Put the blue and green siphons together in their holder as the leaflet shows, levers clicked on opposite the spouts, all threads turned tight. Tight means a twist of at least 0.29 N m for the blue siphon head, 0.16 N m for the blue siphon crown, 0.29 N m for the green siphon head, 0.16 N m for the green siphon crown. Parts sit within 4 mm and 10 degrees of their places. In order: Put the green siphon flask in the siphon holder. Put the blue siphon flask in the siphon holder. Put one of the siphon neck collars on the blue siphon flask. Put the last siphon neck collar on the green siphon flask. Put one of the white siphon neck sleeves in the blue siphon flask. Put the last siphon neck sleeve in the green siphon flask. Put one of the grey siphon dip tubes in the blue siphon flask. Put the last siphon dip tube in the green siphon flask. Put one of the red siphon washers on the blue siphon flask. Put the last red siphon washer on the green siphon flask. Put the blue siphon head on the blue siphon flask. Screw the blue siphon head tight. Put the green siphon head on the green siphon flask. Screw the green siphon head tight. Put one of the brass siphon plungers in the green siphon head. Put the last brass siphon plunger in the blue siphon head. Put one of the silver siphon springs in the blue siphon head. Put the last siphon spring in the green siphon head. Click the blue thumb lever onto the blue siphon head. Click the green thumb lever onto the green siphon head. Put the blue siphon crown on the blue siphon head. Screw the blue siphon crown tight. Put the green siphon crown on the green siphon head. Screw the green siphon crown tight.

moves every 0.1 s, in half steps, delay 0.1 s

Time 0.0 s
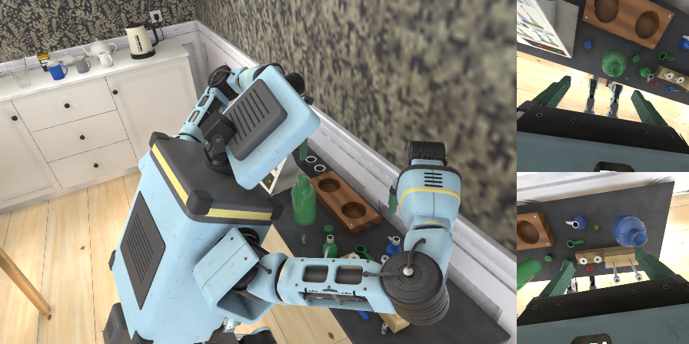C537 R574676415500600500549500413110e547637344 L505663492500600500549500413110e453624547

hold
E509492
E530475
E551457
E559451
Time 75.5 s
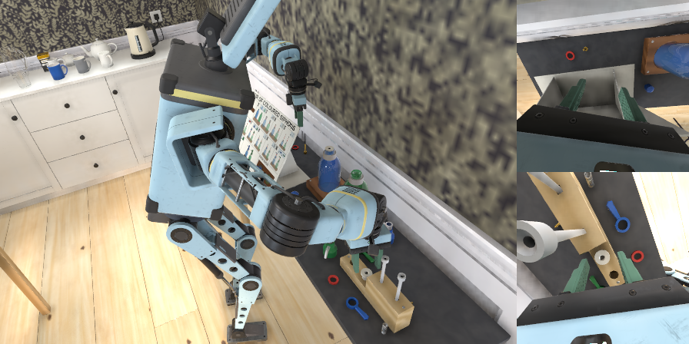C537 R550715413502599486401500485052e498625374 L517682570500600500509500400061e483619639

R502528504
R502518502
hold
R500502500
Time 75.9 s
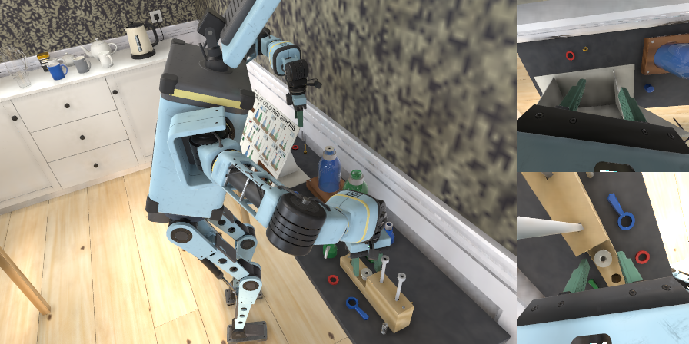C537 R550720414502599486401500485052e500627376 L517682570500600500509500400061e483619639

R500500500500500500460
R500500500500500500460
R500500500500500500460
R500500500500500500470
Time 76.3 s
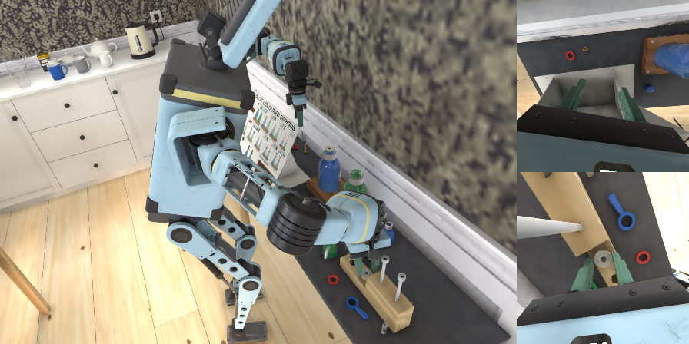C537 R550721414502599486401500485030e500627376 L517682570500600500509500400061e483619639

hold
hold
R500484500
R500466500
R500436502
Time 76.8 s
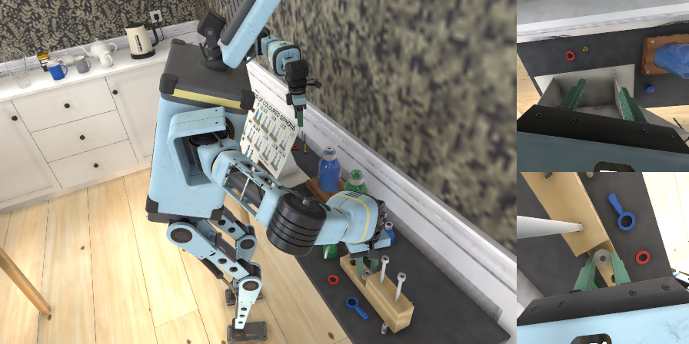C537 R550720414502599486401500485030e500627376 L517683570500600500509500400061e483619639

R501414510e485470490
R503404528e498464500
R505404547
R506412563
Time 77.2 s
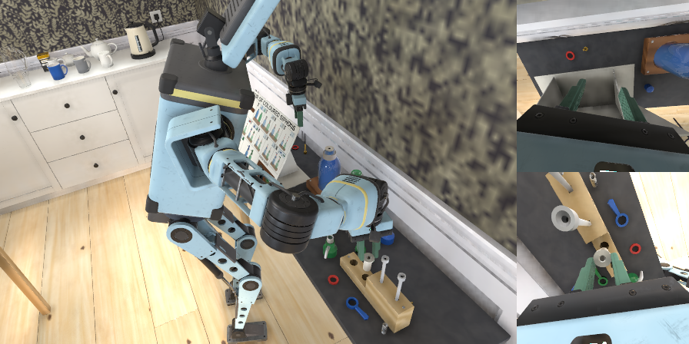C537 R550703417503599486401501485030e497621374 L517682570500600500509500400061e483619639

R506418573
R508424581
R507430583e549460547
R509432587
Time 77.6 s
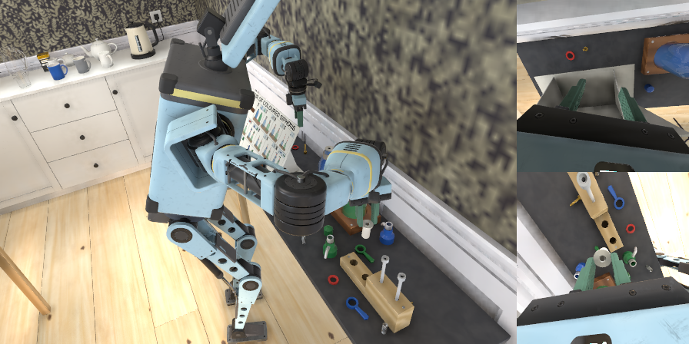C537 R551685432503599486401500485030e504615379 L517683570500600500509500400061e483619639

R509432589
R507436591
R509438591e545462567
R508444593e543460573
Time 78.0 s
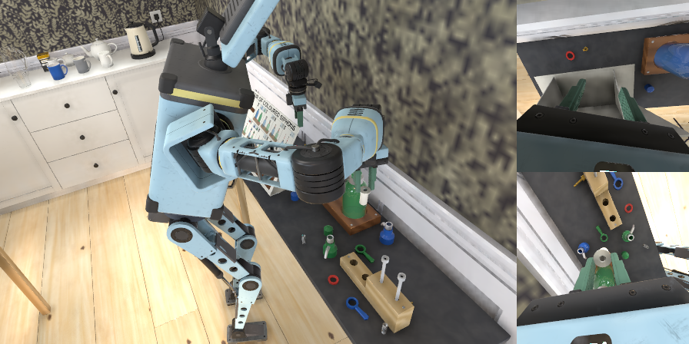C537 R553670451502599485401500485030e514606391 L517683570500600500509500400061e483619639

R508446597e540464577
R508454599e538470582
R508472595e534478582
R506504575
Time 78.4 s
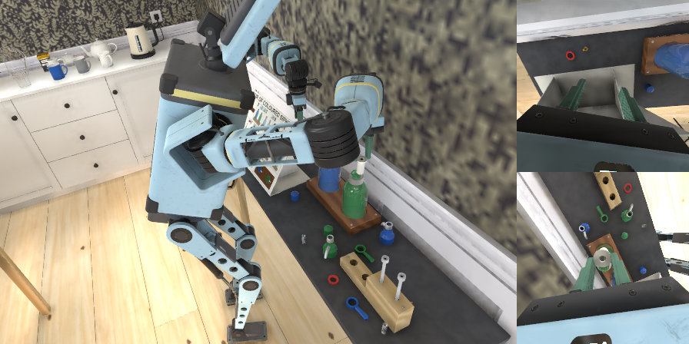C537 R554658471502599485401500485030e523598408 L517682570500600500509500400061e483619639

R505534551
R503540524
R501532506
R500518500
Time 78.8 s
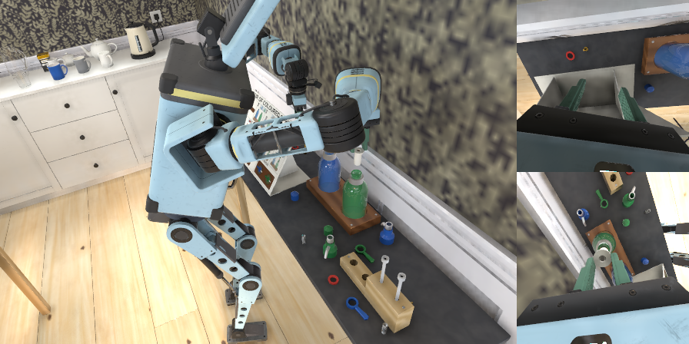C537 R555663483502599485401500485030e528600419 L517683570500600500509500400061e483619639

R498508498
R500502500
hold
hold
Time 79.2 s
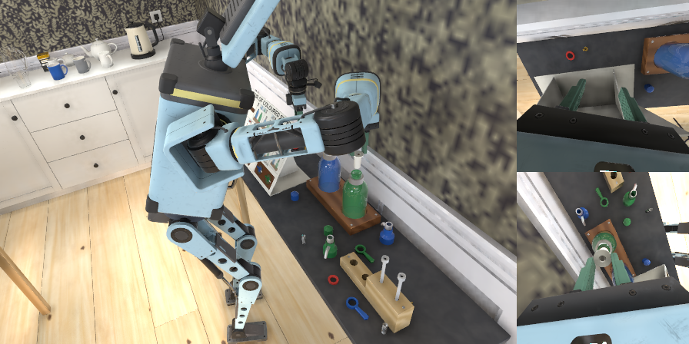C537 R555665483502599485401500485030e528601419 L517682570500600500509500400061e483619639

hold
hold
R500514502498500498500
R500528502
R500536504498500498500
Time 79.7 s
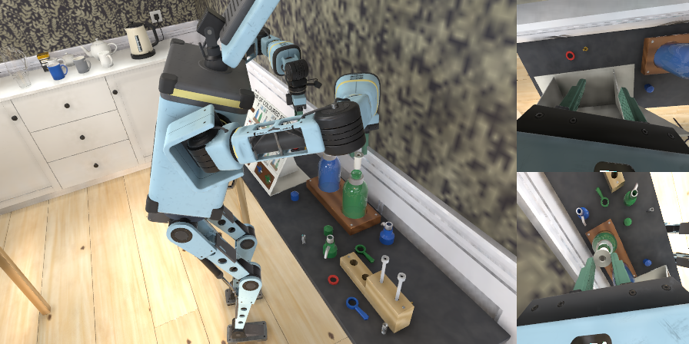C537 R555667484503599485401501485030e529601419 L517682570500600500509500400061e483619639

R500534502498500498500
R498536500498500498500
R500536500e505510509
R500540500
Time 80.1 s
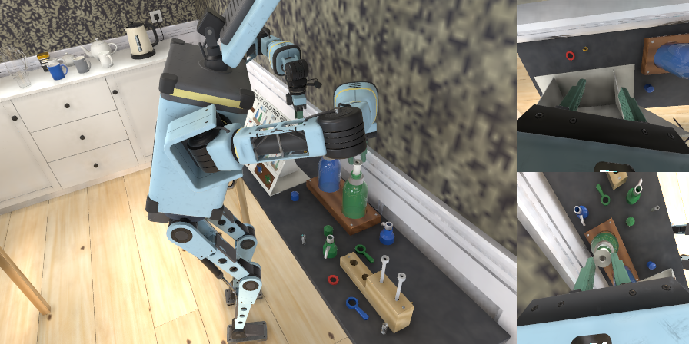C537 R555675484505599484401502485030e530605420 L517682570500600500509500400061e483619639

R500544500
R500538498
R500526498
hold
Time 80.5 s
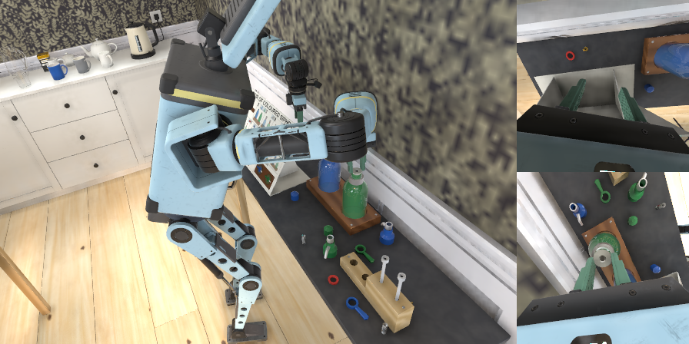C537 R555683484505599484401502485030e531609421 L517682570500600500509500400061e483619639

R500504500
hold
hold
R500502498500500500516
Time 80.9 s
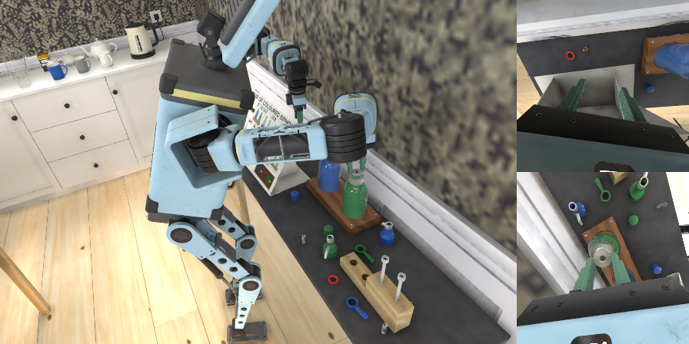C537 R555684484505599484401502485030e531609422 L517682570500600500509500400061e483619639

hold
hold
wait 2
R500500500
hold
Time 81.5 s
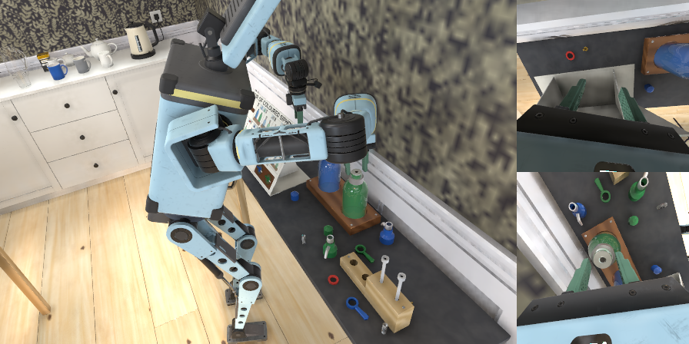C537 R555684484505599484401502485046e531610421 L517682570500600500509500400061e483619639

hold
R500486500
R500470496
R500448480500492500500
R500434460502480502492
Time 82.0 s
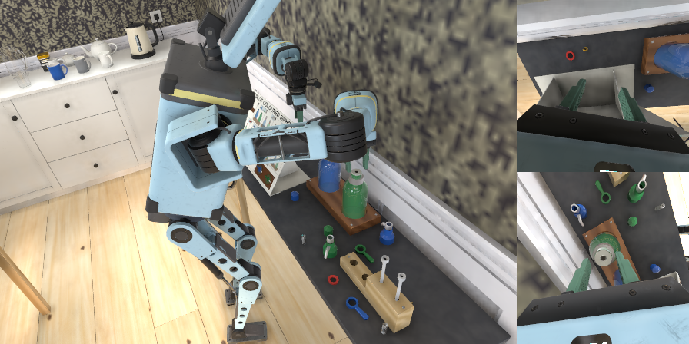C537 R555680483505599484401502484046e531608421 L517682570500600500509500400061e483619639

R501438434504464502500e463470426
R501454414504452502500e453482409
R500468403504446502500e448502404
R500478400504446504500e440512401
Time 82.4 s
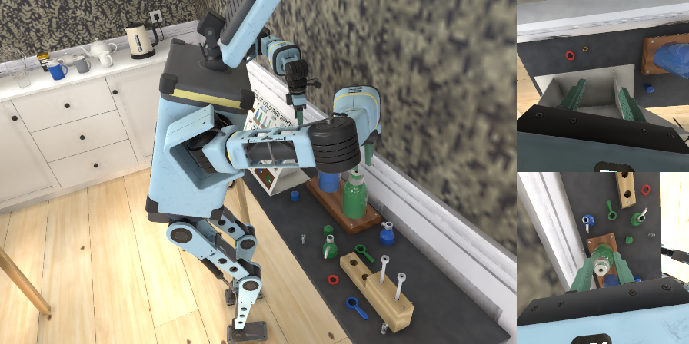C537 R555668468508599488410502457038e523603406 L517682570500600500509500400061e483619639

R499486395503444506500e435518407
R499488395504444504500e432518417
R499494397503446506500e431518426
R499496397501446506500
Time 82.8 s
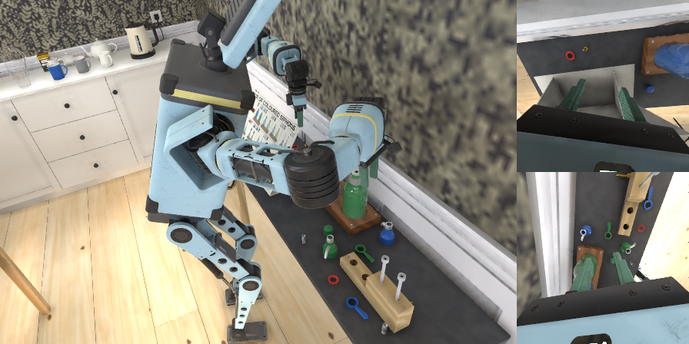C537 R556665446508600495435501424038e510606386 L517683570500600500509500400061e483620639

R499500395501444506500
R497508393501444506500
R497508395501444506500
R497514397499446506500
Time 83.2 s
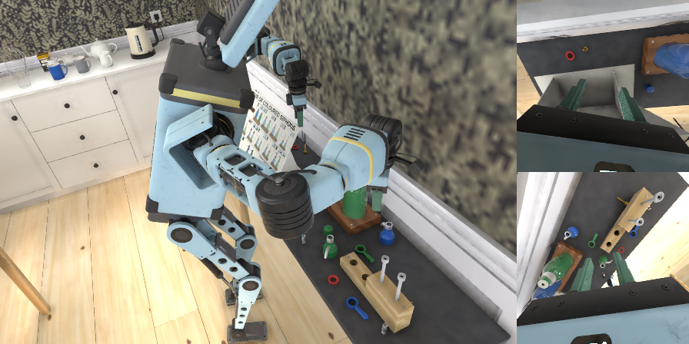C537 R555665423505600500471501404038e496612374 L517683570500600500509500400061e483619639

R498526401497446506500
R498538405497448506500
R497552429498464504500
R499558456498478502500
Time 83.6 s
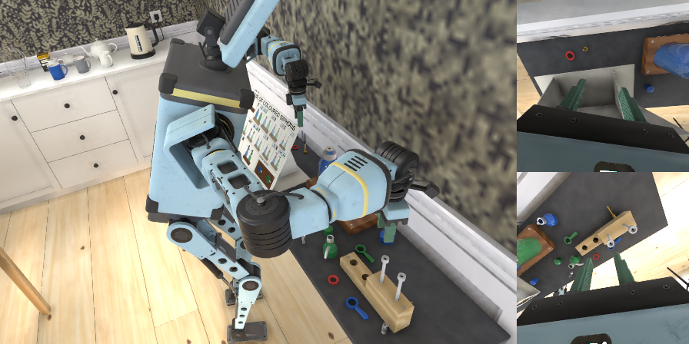C537 R555671403501600500508500400038e486617368 L517682570500600500509500400061e483619639

R500548480
R501530494500498500500
R500516500
R500508502
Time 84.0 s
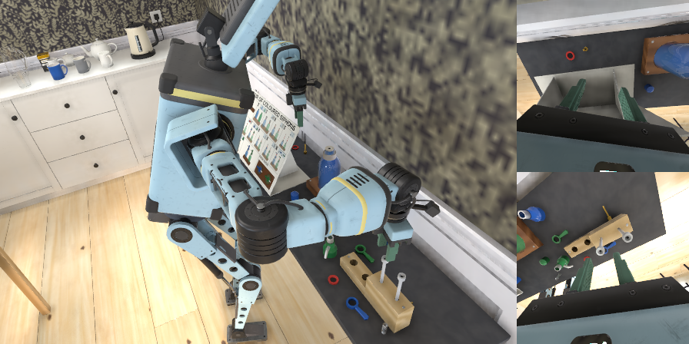C537 R555680399500600500515500401038e484620367 L517682570500600500509500400061e483619639

hold
hold
R500500500
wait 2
R502508502
R502518504e508494503
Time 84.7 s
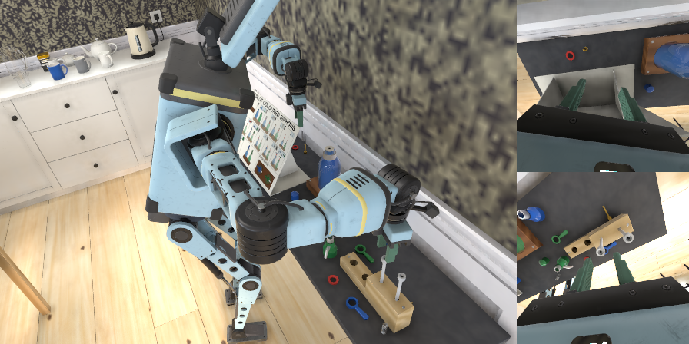C537 R555681399500600500515500401038e485620367 L517682570500600500509500400061e483619639

R503528506
R503532506
R500530504
R500520502
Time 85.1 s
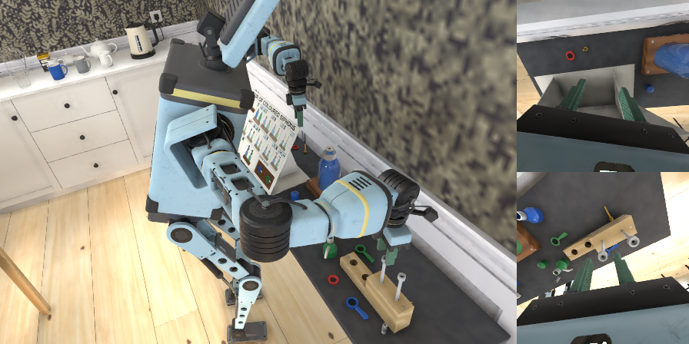C537 R556686400500600500514500401038e486620368 L517682570500600500509500400061e483619639

R500510500
R500506500
hold
hold
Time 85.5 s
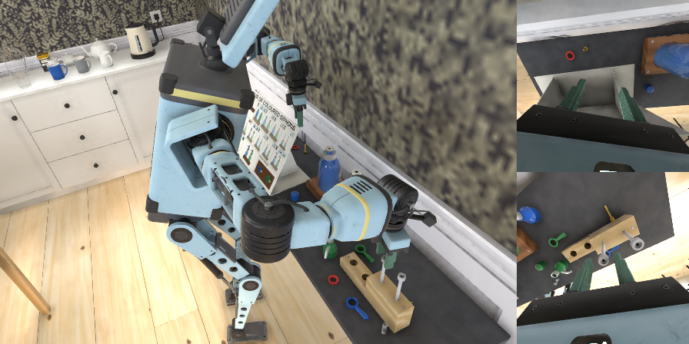C537 R556689400500600500514500401038e487621368 L517682570500600500509500400061e483619639

R500500500500500500462
hold
hold
hold
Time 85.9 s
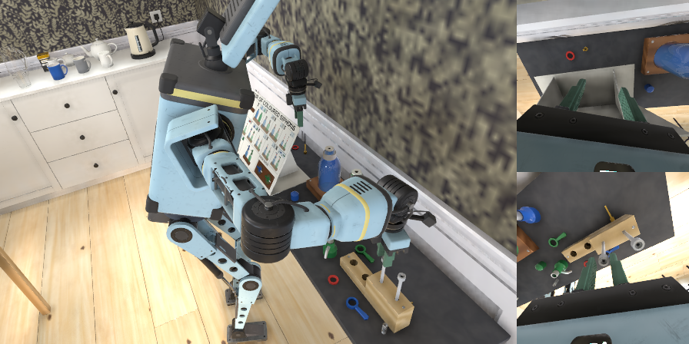C537 R556689400500600500515500401018e487621368 L517682570500600500509500400061e483619639

hold
hold
R500484500
R500466500
R500436502
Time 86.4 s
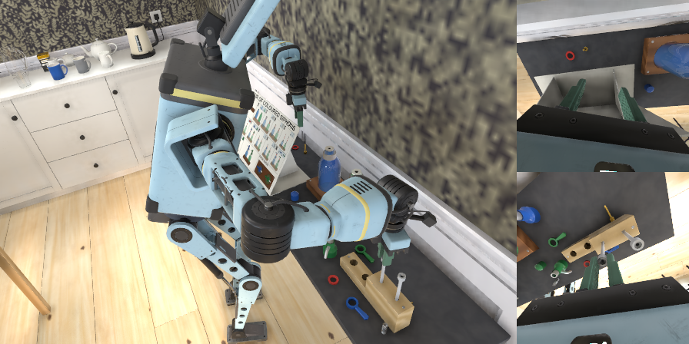C537 R556689400500600500514500401016e486620368 L517683570500600500509500400061e483619639

R500414502
R502398502
R500394504
R498394520e513470507
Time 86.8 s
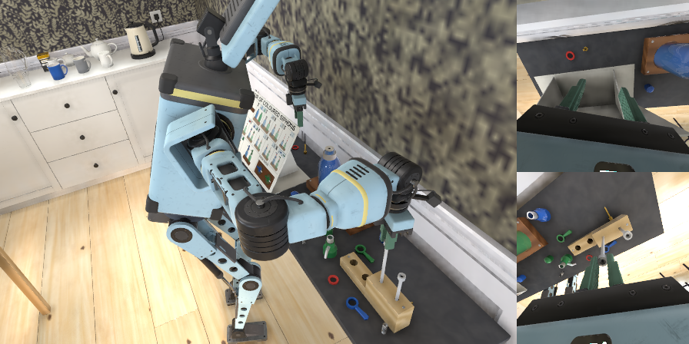C537 R556671401501600500515500401016e485618368 L517682570500600500509500400061e483619639

R496400538e521466514
R494410558e524464519
R490424573e532462523
R491434586e537462528
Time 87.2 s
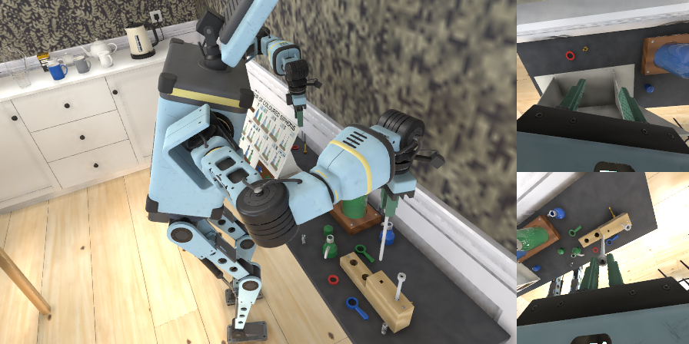C537 R555650408500600500515500401016e489611370 L517682570500600500509500400061e483619639

R490442592e541464532
R488452597e540460536
R488460599
R487462601
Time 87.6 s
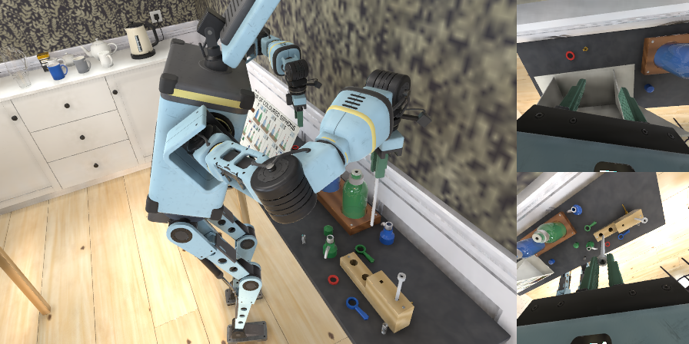C537 R552637427500600499515499401016e497603377 L517682570500600500509500400061e483619639

R487468603
R487472605e541460554
R487474607e540460560
R487476605e539462566
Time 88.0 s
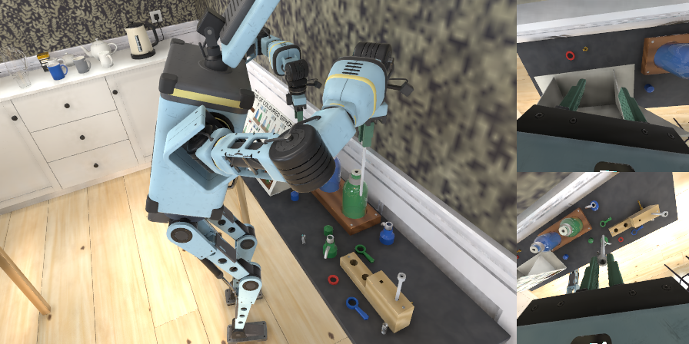C537 R549630449500600499515499401016e506594388 L517683570500600500509500400061e483619639

R487478607e537464570
R487480605e535466574
R487482609e532468580
R487484609e528470583
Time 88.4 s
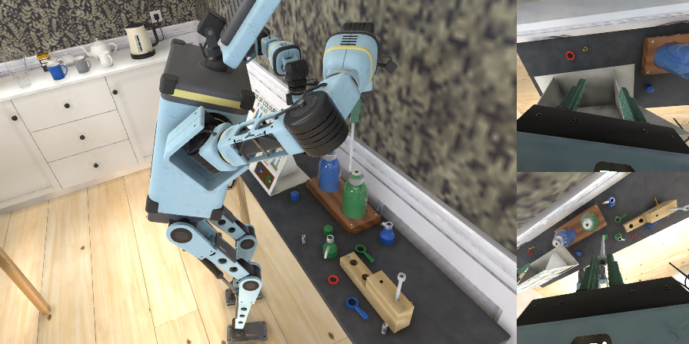C537 R546625472500600499514499401016e515586403 L517682570500600500509500400061e483619639

R485488607e525474587
R485488607e521478589
R487496609e518484594
R487506609e514490594
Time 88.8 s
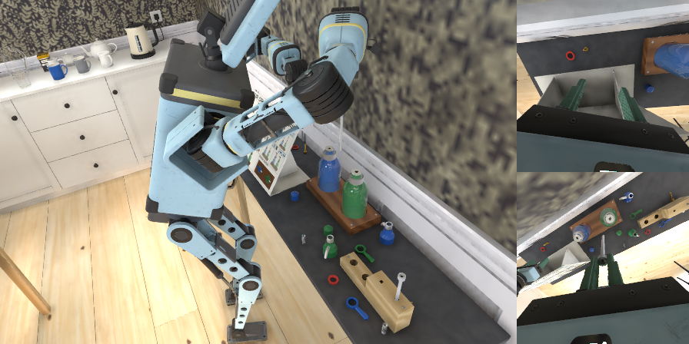C537 R542622495500600499514499401016e520580423 L517682570500600500509500400061e483619639

R487514603e511496590
R489532583e511508569
R492548555e511516545
R497546528
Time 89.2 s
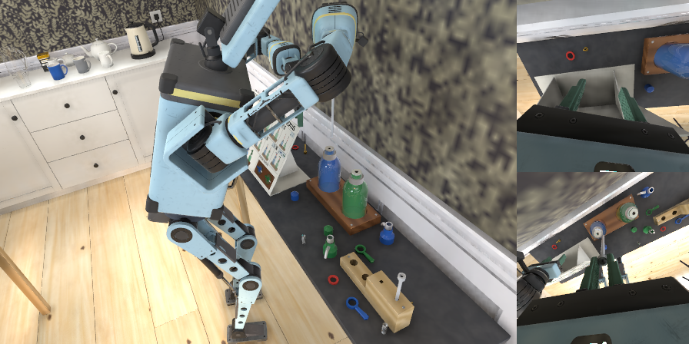C537 R539626517500600499514499401016e523579442 L517682570500600500509500400061e483619639

R499532508
R500518500
R500508498
hold
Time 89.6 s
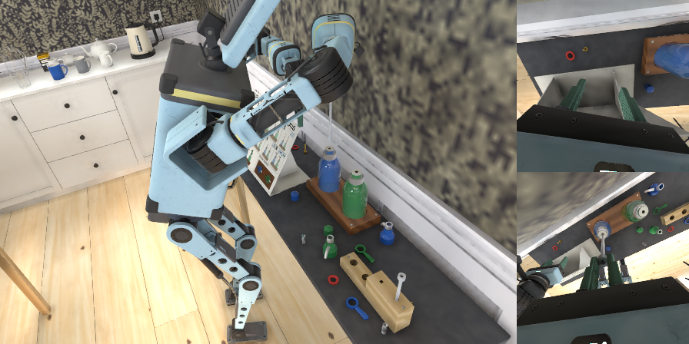C537 R539633520500600499514499401016e524582445 L517682570500600500509500400061e483619639

hold
hold
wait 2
R498512500502500500500
R498524500
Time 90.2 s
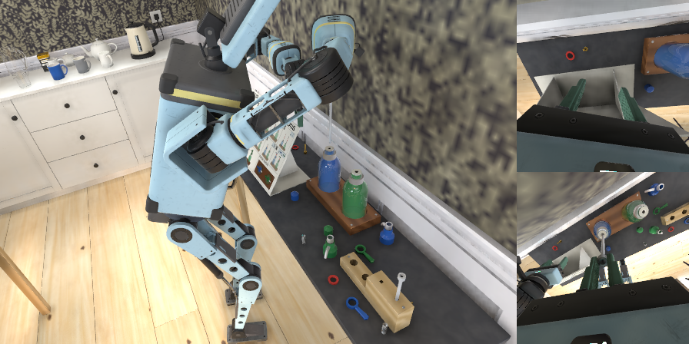C537 R539634520500600499514499401016e525582445 L517682570500600500509500400061e483619639

R498530500502498500500
R498530500
R500530500
R500534500
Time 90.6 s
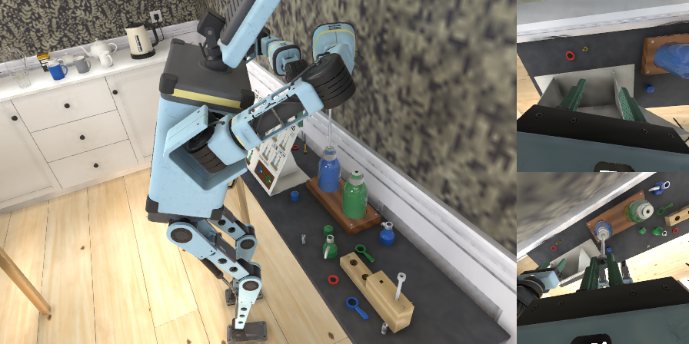C537 R539640520500600501515501401016e526585443 L517682570500600500509500400061e483619639

R500550500e506514497
R500564500
R500570500
R500570500
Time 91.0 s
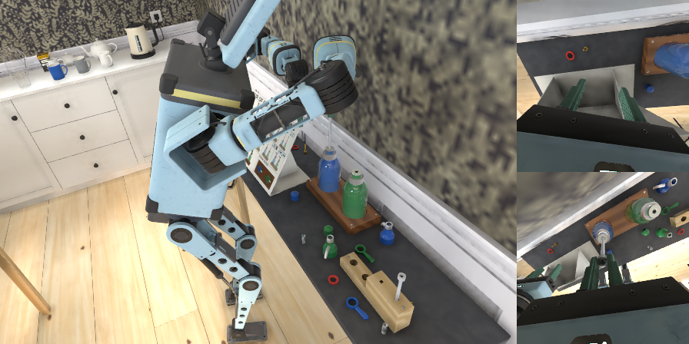C537 R538651520500600500515501401016e528589443 L517683570500600500509500400061e483619639

R500570500
R500570500
R498570500500500498500e510528505
R498570500e509528509
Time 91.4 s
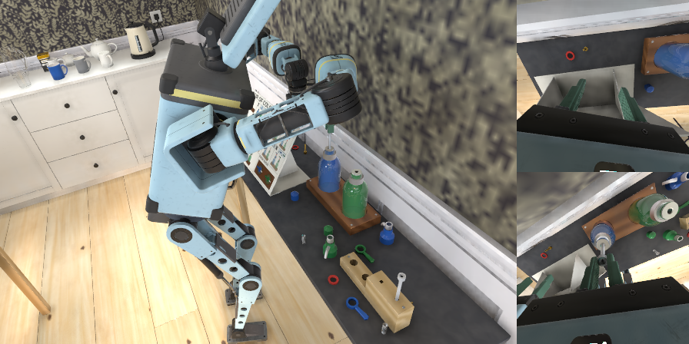C537 R539667520500600500515501401016e531597444 L517682570500600500509500400061e483619639

R500566500e509530511
R500562500e507528507
R502540500
R500528500
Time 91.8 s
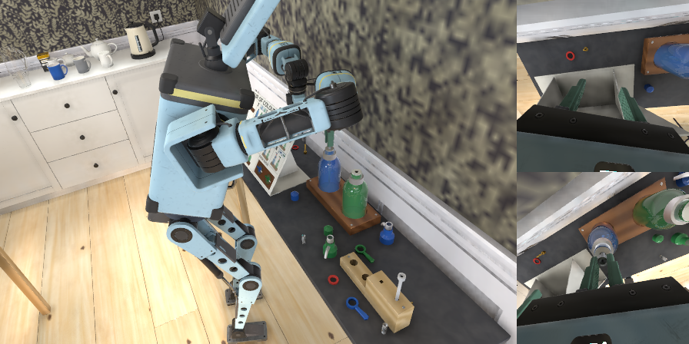C537 R539680520500600501515500401016e533602446 L517682570500600500509500400061e483619639

R498514500
hold
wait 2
R502500500
R504502500
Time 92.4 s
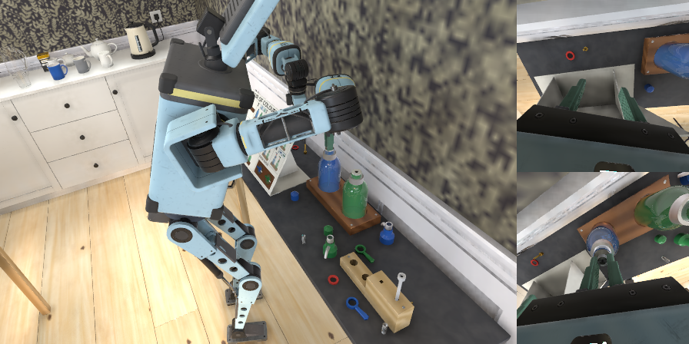C537 R538683520500600501515501401016e533604446 L517682570500600500509500400061e483619639

hold
R500502500500500500516
hold
hold
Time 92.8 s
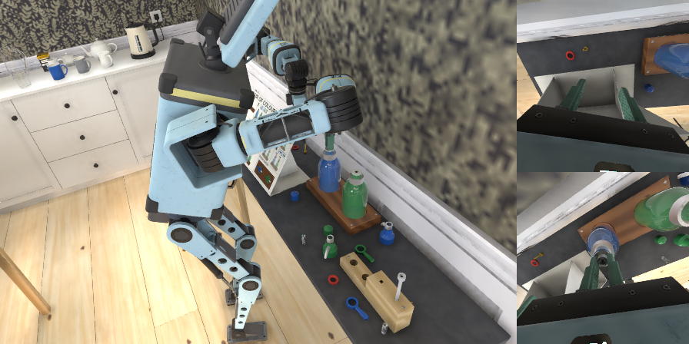C537 R539683520500600501515501401023e533605446 L517682570500600500509500400061e483619639

hold
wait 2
R500486500
R502468498
R504446480
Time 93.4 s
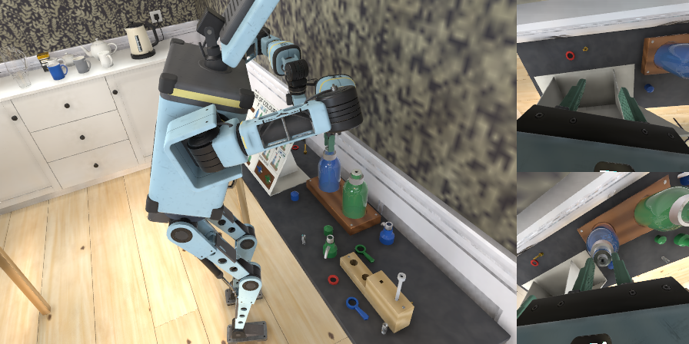C537 R539682520500600501515501401032e533604446 L517683570500600500509500400061e483619639

R506436458500500500506
R511442431
R514458409e481472412
R517472397
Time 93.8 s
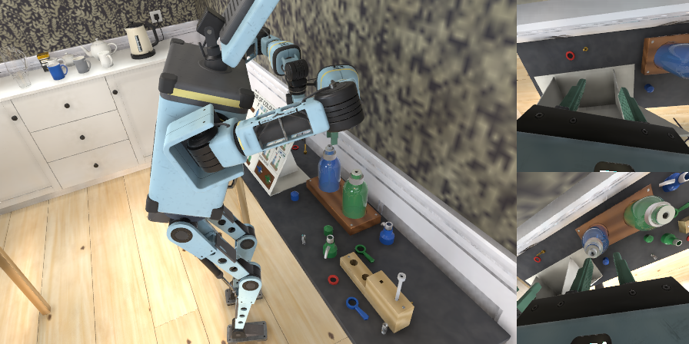C537 R540670512501600501515501401038e531598436 L517682570500600500509500400061e483619639

R517478393
R515484393
R515490393e463504410
R517492393e459506413
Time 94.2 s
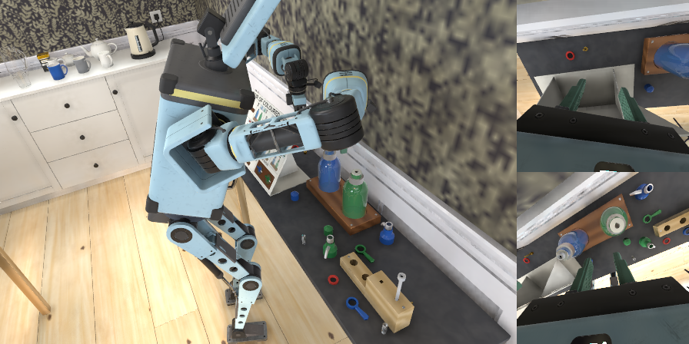C537 R544665489501600501515501401038e525597414 L517682570500600500509500400061e483619639

R517492393e455512415
R517496393e454514425
R515500391498500502500
R515498391
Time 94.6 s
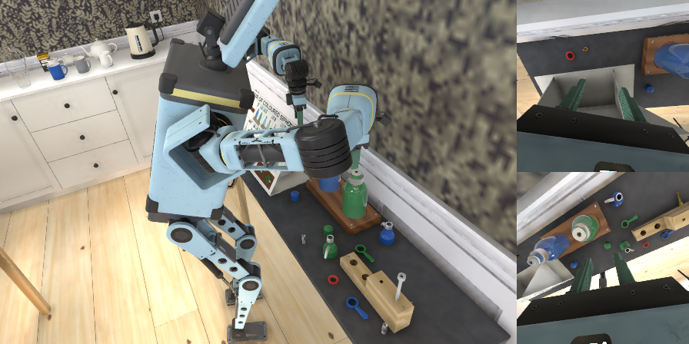C537 R548663466501600501515501401038e516599396 L517682570500600500509500400061e483619639

R517500393
R517502393
R515502393498500500500e448518454
R515504393e446514456
